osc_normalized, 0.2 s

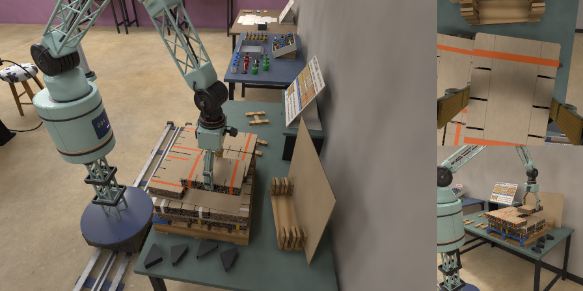R 777 -273 314, -1 1 -100, -6 -100 -1, 149. Base. Camera 939 -1007 1055, -15 76 -63, 99 17 -3

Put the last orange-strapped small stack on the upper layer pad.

[0.020, -0.086, -0.114, -0.002, -0.007, -0.053, -0.60, 0.000, 0.000, 0.000]
